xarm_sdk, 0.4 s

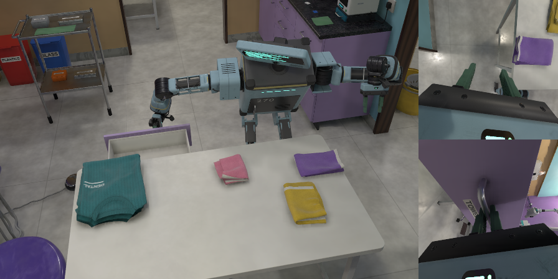R 96 -684 695, 95 -25 -20, 21 3 98, 10. L 425 383 1028, 37 -3 -93, -9 -100 0, 55. Base. Camera 1878 -404 2172, -76 2 -65, 6 100 -5
right.set_servo_cartesian([95.7, -683.7, 695.4, 101.7, 4.4, 76.4])
right.set_gripper_position(77)
left.set_servo_cartesian([425.2, 383.3, 1027.9, 180.0, -21.7, -5.2])
left.set_gripper_position(422)
base.move(0.0, 0.0, 0.0)

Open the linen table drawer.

right.set_servo_cartesian([92.9, -681.1, 695.4, 101.6, 4.9, 76.4])
right.set_gripper_position(192)
left.set_servo_cartesian([424.0, 384.0, 1028.1, 180.0, -21.7, -5.1])
base.move(-0.3, 0.1, -0.1)
